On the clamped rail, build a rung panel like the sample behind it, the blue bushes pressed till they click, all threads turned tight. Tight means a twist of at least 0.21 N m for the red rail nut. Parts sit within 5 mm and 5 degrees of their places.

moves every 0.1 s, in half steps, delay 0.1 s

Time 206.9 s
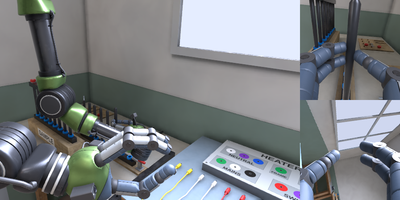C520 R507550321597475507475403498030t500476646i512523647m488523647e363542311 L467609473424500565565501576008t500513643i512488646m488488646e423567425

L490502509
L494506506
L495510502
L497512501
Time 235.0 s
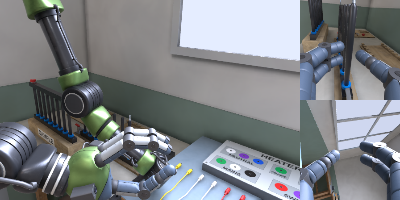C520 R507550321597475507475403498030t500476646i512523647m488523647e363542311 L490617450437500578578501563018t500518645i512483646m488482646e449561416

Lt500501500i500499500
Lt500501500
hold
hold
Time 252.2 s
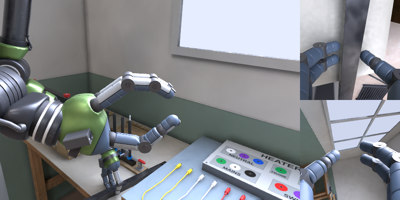C520 R507529321596475507475403498030t500476646i512523647m488523647e363521311 L472651416513598484561480424031t500524645i512477646m488475647e394542417

L537502528513500511500
L539502528513500511500
L537502528513500511500
L535502527513500511500
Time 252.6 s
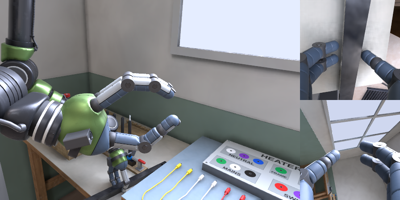C520 R507529321596475507475403498030t500476646i512523647m488523647e363521311 L478651421507599492562489422034t500526646i512475647m488475647e399543420

L531502526513500511500
L523500519510500508500
L514500509
hold
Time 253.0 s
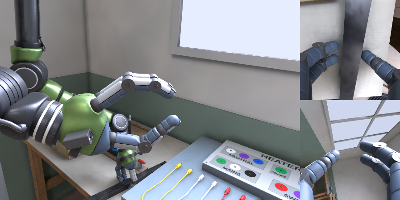C520 R507529321597475507475403498030t500476646i512523647m488523647e363521311 L484651425500600500562499422034t500526646i512475647m488475647e405544422

hold
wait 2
Lt500496500i500505500m500504500
Lt500488500i500512500m500512500
Lt500493498i500506498m500505499
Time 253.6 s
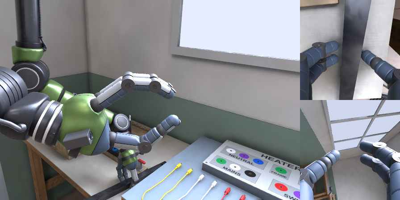C520 R507529321596475507475403498030t500476646i512523647m488523647e363521311 L484652426500600500563500422033t500526646i512476647m488476647e406545422

Lt500499500i500503500m500502500
Lt500492497i500507498m500506498
Lt500481493i500515495m500514495
Lt500472487i500522491m500521492
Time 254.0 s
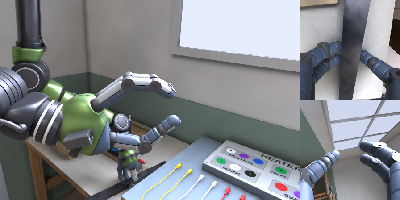C520 R507529321596475507475403498030t500476646i512523647m488523647e363521311 L484652426500600500563500422022t500520645i512481647m488481646e406545422

Li500522491m500521492
L500492500m500521491
L500466500
L500432500
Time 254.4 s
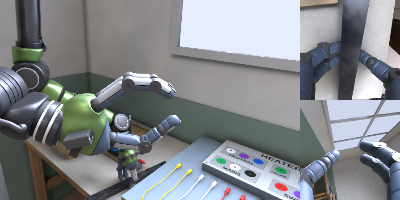C520 R507529321597475507475403498030t500476646i512523647m488523647e363521311 L484651426500600500563500422020t500518645i512482647m488481646e406545422

L500398500
L502378505500496500500
L519376519501488503500
L536386538503476503500
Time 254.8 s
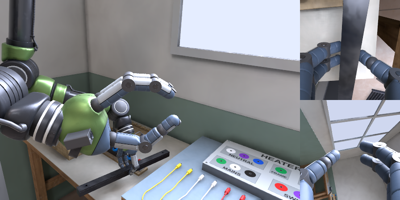C520 R507529321596475507475403498030t500476646i512523647m488523647e363521311 L485633426500600500564500423020t500518645i512482647m488481646e398543420

L551404554502466505500
L559418563502460505500
L559424567503456503500
L555424568504456501500
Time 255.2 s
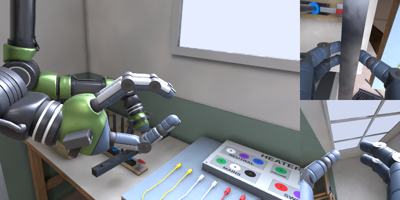C520 R507529321596475507475403498030t500476646i512523647m488523647e363521311 L494616436497600501578503438020t500518645i512482647m488481646e400543419

L549424568504454501500
L543426566503454499500
L532428566503454499500
L523430567501456498500
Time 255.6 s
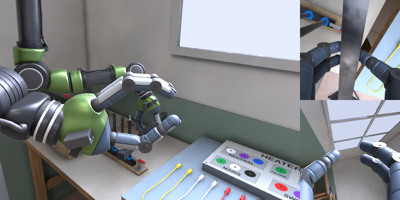C520 R507529321597475507475403498030t500476646i512523647m488523647e363521311 L502603448496600502593504463020t500518645i512482647m488481646e407545421

L510436569501456498500
L501442572501454496500
L488450572501454496500
L477454573501454498500
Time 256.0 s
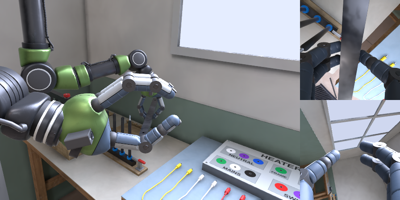C520 R507529321597475507475403498030t500476646i512523647m488523647e363521311 L504592461497600501599503490020t500518645i512482647m488481646e412545422

L464460574501456498500
L451464574501456498500
L439472572500456500500
L427476570500454500500
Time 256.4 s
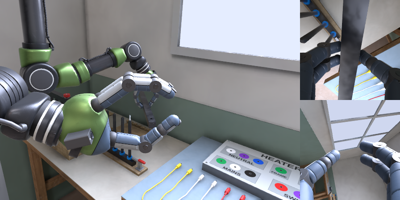C520 R507529321597475507475403498030t500476646i512523647m488523647e363521311 L498585474499600500598501518020t500518645i512482647m488481646e413545421

L416482564500454500500
L405488560499454502500
L397490553501456503500t500475488i500523490m500522491
L391492547501456504500
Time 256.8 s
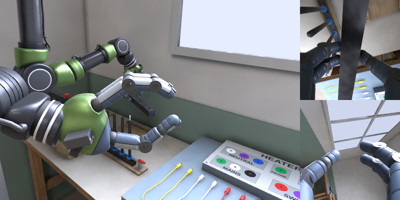C520 R507529321596475507475403498030t500476646i512523647m488523647e363521311 L482583486499600498589501546020t500518645i512482647m488481646e411545418

L388492537501456504500
L390492530499456504500
L406492521499462502500
L426494513499470502500
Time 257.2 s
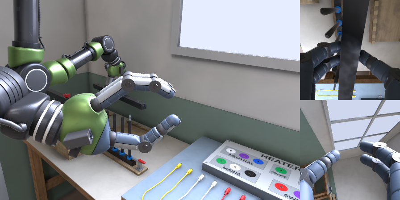C520 R507529321596475507475403498030t500476646i512523647m488523647e363521311 L463581493498600497573503568020t500518645i512482647m488482646e409544411

L458496507
L480496502501492503500
hold
L501498498
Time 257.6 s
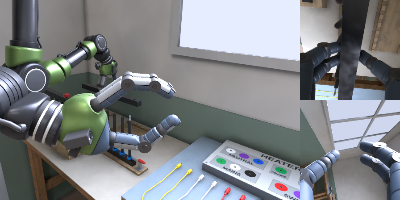C520 R507529321596475507475403498030t500476646i512523647m488523647e363521311 L455581495498600497565503576020t500518645i512482647m488482646e410543407

hold
L497500497
L488510485
L478522471499500502500
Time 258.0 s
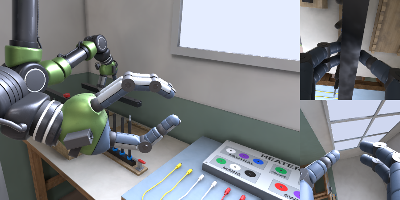C520 R507529321596475507475403498030t500476646i512523647m488523647e363521311 L455581494498600497565504576020t500518645i512482647m488482646e409543406

L474532466
L475538468
L482538479502500501500
L491536489
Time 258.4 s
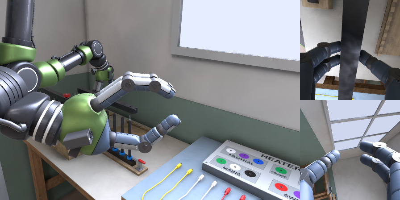C520 R507529321596475507475403498030t500476646i512523647m488523647e363521311 L451587489497600497565504576020t500518645i512482647m488482646e407541400

L497522497
L500510500
hold
hold
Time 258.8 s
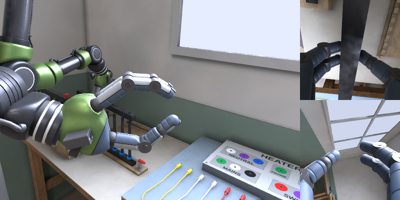C520 R507529321596475507475403498030t500476646i512523647m488523647e363521311 L450591488497600498565504576020t500518645i512482647m488482646e406540397

hold
hold
hold
L501498498
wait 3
L498490499501500503500
L501486498505498504500
L503486497
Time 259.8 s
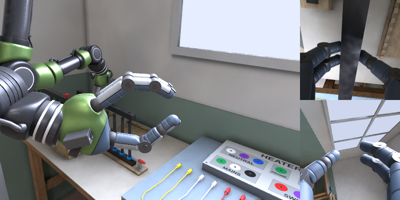C520 R507529321596475507475403498030t500476646i512523647m488523647e363521311 L450591488496600499565504576020t500518645i512482647m488482646e406540397

L506494494t500476489
L503502497497500497500
L503508499496500494500
L500506500496500494500
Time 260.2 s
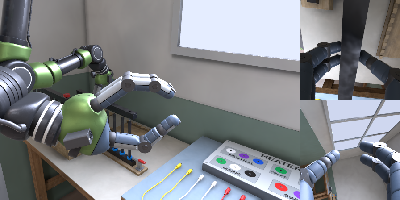C520 R507529321596475507475403498030t500476646i512523647m488523647e363521311 L451590487496600499565503576020t500519645i512482647m488482646e404540397

hold
hold
hold
L500494500503500503500
L500488500504500506500
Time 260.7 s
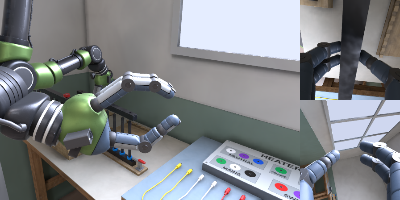C520 R507529321596475507475403498030t500476646i512523647m488523647e363521311 L451591487498600498565503576020t500519645i512482646m488482646e405540397

L494488504504500506500
L489494507
L489502507498500499500
L494508504496500494500
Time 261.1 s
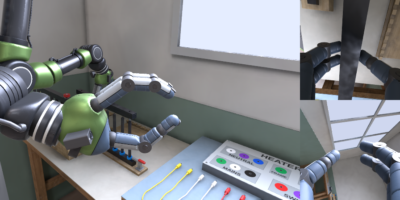C520 R507529321596475507475403498030t500476646i512523647m488523647e363521311 L450590488495600500565503576020t500519645i512482647m488482646e405540397

L497506503496500494500
hold
L500500500
hold
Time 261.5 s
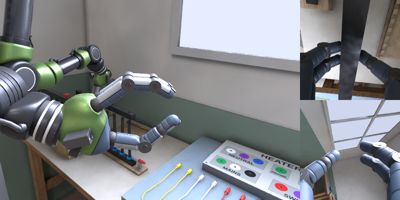C520 R507529321596475507475403498030t500476646i512523647m488523647e363521311 L449591489497600498565503576020t500519645i512482646m488482646e407540397

hold
L501492498501500503500
L503486499504500506500
L506488500
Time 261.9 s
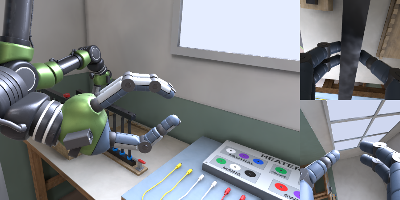C520 R507529321596475507475403498030t500476646i512523647m488523647e363521311 L449591489497600498565504576020t500519645i512482646m488482646e406540397

L509494499
L508502501499500497500
L504508501496500494500
hold
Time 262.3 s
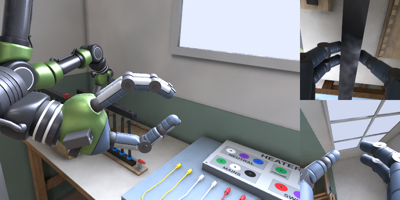C520 R507529321596475507475403498030t500476646i512523647m488523647e363521311 L451590489495600500565503576020t500519645i512482647m488482646e405540398

hold
hold
L496498494
L493500491
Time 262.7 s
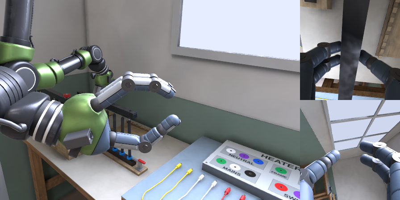C520 R507529321596475507475403498030t500476646i512523647m488523647e363521311 L451591489497600498565503576020t500519645i512482647m488482646e406541398

hold
L499498497
hold
hold
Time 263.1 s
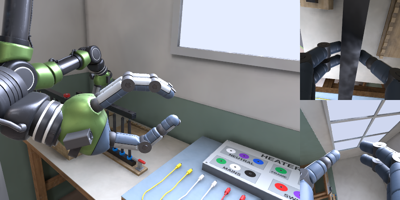C520 R507529321596475507475403498030t500476646i512523647m488523647e363521311 L450591488497600498565503576020t500519645i512482647m488482646e406540397

hold
L500500500
L500502500
L500506500
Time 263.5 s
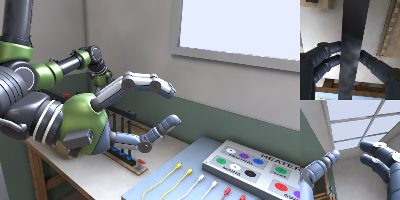C520 R507529321596475507475403498030t500476646i512523647m488523647e363521311 L450592488497600498565503576020t500519645i512482647m488482646e406540397

L500508500t500476490m500523490
L501510498
L499512497
L499510497
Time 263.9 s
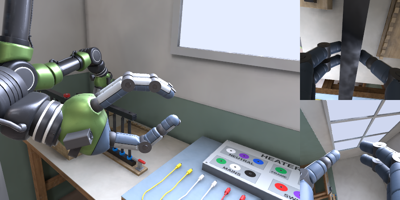C520 R507529321596475507475403498030t500476646i512523647m488523647e363521311 L450593488497600498565503576020t500519645i512482646m488482646e406540397

L498506499
hold
hold
L500494500501500503500
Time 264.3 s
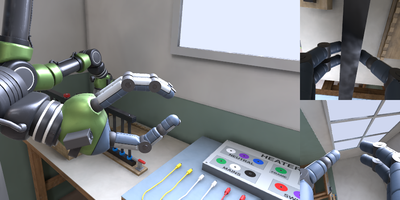C520 R507529321596475507475403498030t500476646i512523647m488523647e363521311 L450595488497600498565503576020t500519645i512482646m488482646e406540397

L503490499503500503500
hold
hold
L500502500498502499500
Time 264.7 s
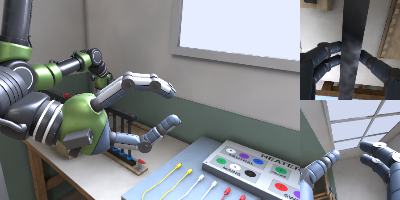C520 R507529321596475507475403498030t500476646i512523647m488523647e363521311 L450594488496600499565503576020t500519645i512482646m488482646e405540397

L499506502497502497500
L499504502497500497500
hold
hold
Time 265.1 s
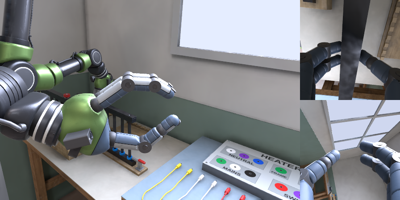C520 R507529321596475507475403498030t500476646i512523647m488523647e363521311 L450595488497600498565504576020t500519645i512482646m488482646e406540397

L499494497501500503500
L499490497503500503500
L498492499503500503500
hold
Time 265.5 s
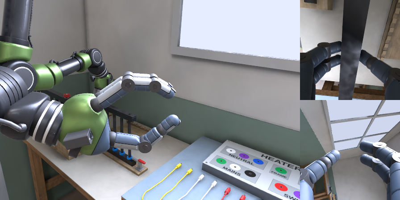C520 R507529321596475507475403498030t500476646i512523647m488523647e363521311 L450594488496600499565504576020t500519645i512482646m488482646e406540397

L499502502498500499500
L499504502497500497500
L499504502
L500500500499500497500
